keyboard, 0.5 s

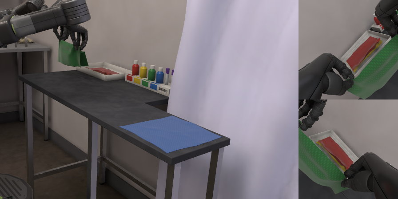R -339 270 1770, 10 99 8, 58 -12 81, 0, tips 16 38 127, 23 53 127, 3 52 128, -13 47 122, -28 49 109. L -454 255 1903, 10 99 8, -89 12 -45, 2, tips 14 -43 124, 22 -55 126, 4 -65 124, -13 -55 121, -28 -56 110. Base. Camera 445, 2 28 96, 100 -7 0

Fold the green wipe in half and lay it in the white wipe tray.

R> d54 f2 w39 i5 l6 L> d54 w40 i5 l6 x1
